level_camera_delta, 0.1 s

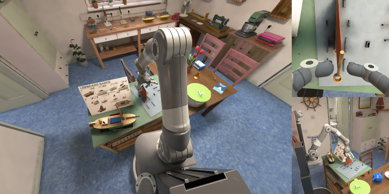R -11 695 590, 7 100 3, 83 -7 55, 20, tips 0 -23 158, 30 125 157, 0 21 160, -30 124 157. Camera 871, 0 82 58, 100 0 0

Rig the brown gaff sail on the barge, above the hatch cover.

R500522500500500500499t500500500i500500500m500501500r500499501
